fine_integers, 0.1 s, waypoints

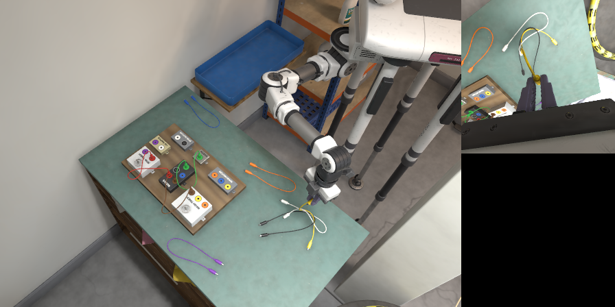R 304 570 257, 9 9 -99, -64 77 1, 10. Base. Camera 497 1159 1385, 7 -53 -84, -99 -17 2
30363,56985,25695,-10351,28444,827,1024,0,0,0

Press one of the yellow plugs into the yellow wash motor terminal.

30493,56289,29132,-8833,30043,206,0,59,21,4
